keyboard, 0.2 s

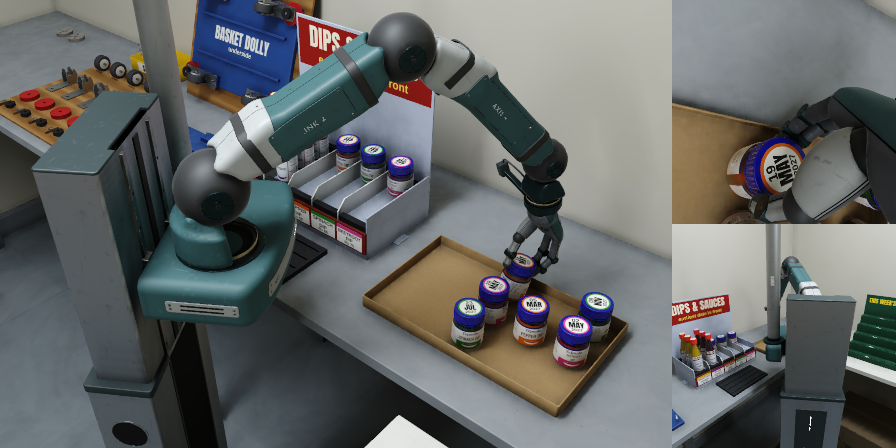R 328 878 1082, -47 87 -17, 82 50 29, 49, tips 15 17 124, 23 80 125, 6 80 125. Base. Camera 963, -2 58 81, 100 3 0

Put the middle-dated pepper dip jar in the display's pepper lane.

> a2 r24 w4 i1 e4 j1 x15 thumb 0 2 0 index 0 -2 0 middle 0 -2 0
